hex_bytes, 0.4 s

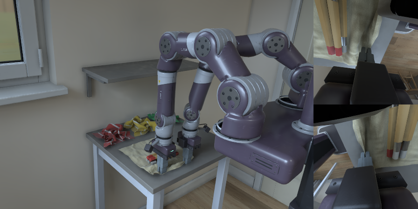R 159 614 979, 0 100 0, -63 0 78, 2. L 50 614 901, 0 100 0, 62 0 -78, 5. Base. Camera 1407, 2 35 94, 100 -5 0

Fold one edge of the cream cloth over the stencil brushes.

80180E7DA8057FB802F117FE7F77E7800800800F65800800800
